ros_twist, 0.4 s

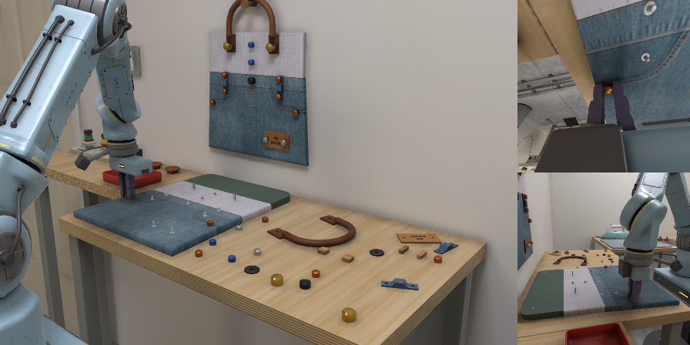R 506 294 30, 1 0 -100, -1 -100 0, 12. Camera -172 -667 393, 74 62 -27, 64 -77 -1

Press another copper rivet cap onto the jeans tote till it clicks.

twist: {linear: {x: 0.001, y: 0.000, z: 0.032}, angular: {x: 0.01, y: 0.00, z: 0.00}}
gripper: {position: 0.022}
